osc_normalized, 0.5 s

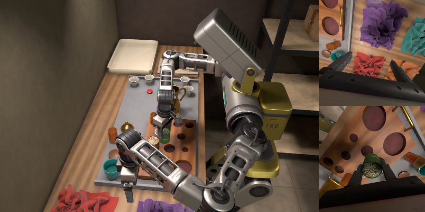R 344 -8 146, 1 0 -100, 50 86 0, 50. L 420 340 252, 0 0 -100, 0 100 0, 110. Base. Camera 274 881 1063, 8 -76 -65, -99 -10 0

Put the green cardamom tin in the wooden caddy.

[-0.126, -0.024, -0.312, 0.002, 0.006, 0.001, 0.26, 0.000, 0.000, 0.000, 0.000, 0.000, 0.000, -1.00, 0.000, 0.000, 0.000]
